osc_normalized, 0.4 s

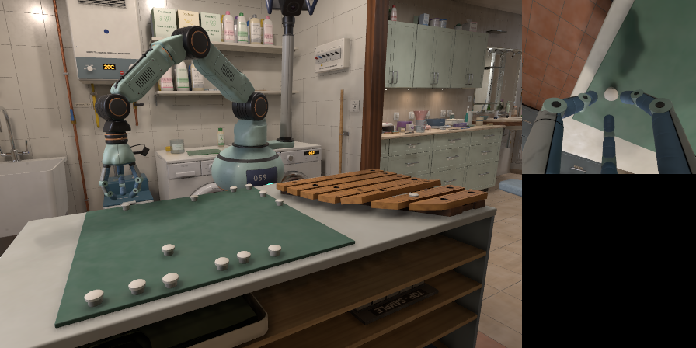R 246 -538 59, 0 -1 -100, 100 0 0, 39, tips 0 -28 147, 23 14 146, -24 14 147. Base. Camera 1203 -534 294, -88 42 -21, 43 90 -3

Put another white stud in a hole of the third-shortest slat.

[0.016, 0.014, -0.113, 0.000, 0.000, 0.000, 0.44, 0.000, 0.000, 0.000, 0.000, 0.000, 0.000, 0.000, 0.000, 0.000, 0.000, 0.000, 0.000]
